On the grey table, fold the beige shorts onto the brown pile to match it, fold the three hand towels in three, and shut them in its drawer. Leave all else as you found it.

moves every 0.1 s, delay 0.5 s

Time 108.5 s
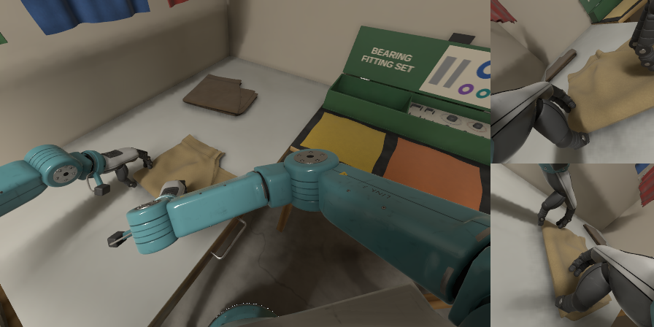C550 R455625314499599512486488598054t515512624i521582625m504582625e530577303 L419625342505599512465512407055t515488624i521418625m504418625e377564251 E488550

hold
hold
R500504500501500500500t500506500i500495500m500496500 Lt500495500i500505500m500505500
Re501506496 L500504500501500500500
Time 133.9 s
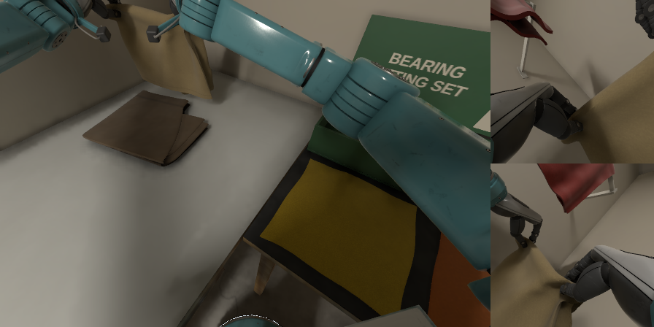C550 R460533394471564571476424560003t517533625i521550626m506551627e543542315 L416533409509555583495584445002t515467624i522450626m504449626e415529285 E488550

R496510489498500499500 L497511490498500501500
R496513487498500499500 L496512488497500500500
R495515486497500499500 L494513486497500500500
R494515484497500499500 L494513485497501500500
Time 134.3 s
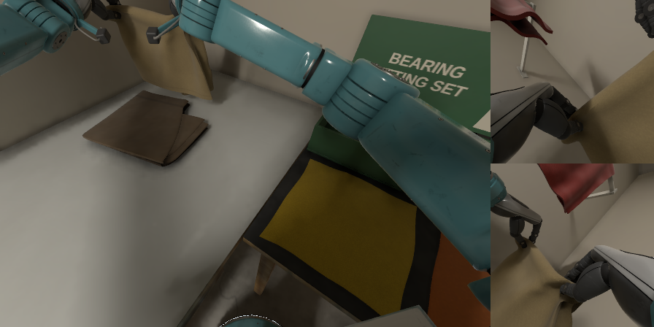C550 R459535392472565571475424560003t517533625i521550626m506551627e544543315 L415535408508556583495583444002t514467624i522450626m504449626e412530284 E488550

R493515483497500499500e500505499 L493514485497501501500
R494515484497500499500e500504499 L494515484496500501500
R495515484497500498500 L494516484496500500500
R494516484497500498500 L494516485496500500500
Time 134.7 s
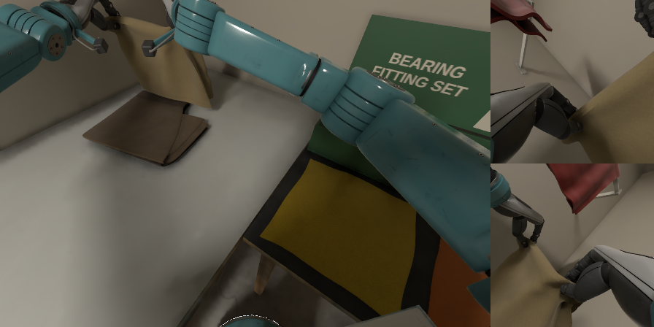C550 R458540388472568568475426563003t517533625i521550626m506551627e544546315 L414540403508559580494580441002t514467624i522450625m504449626e402539280 E488550

R494516484496500498500 L494516485495500500500
R494516484496500498500 L494516484495500500500
R494515484497500499500 L494517484495500500500
R494515484497500499500 L494517484495500500500
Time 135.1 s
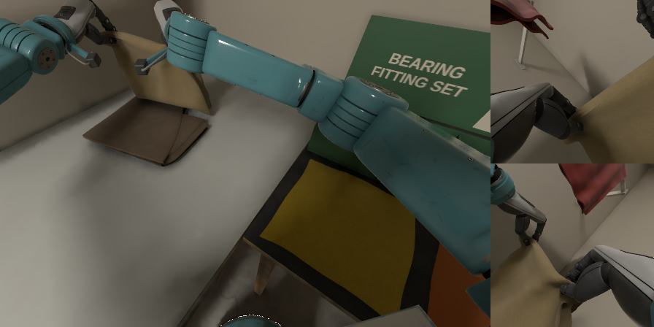C550 R455547381473571565474429566003t517533625i521550626m506550627e543548314 L411547397508564577493577437002t514467624i522450625m504449626e394544274 E488550

R494515483496499498500 L494517485495500500500
R494515484496500498500 L494516485495500500500
R494516484496500498500e496504498 L494517484494500500500
R494516484496500499500e496504498 L494517484494500501500
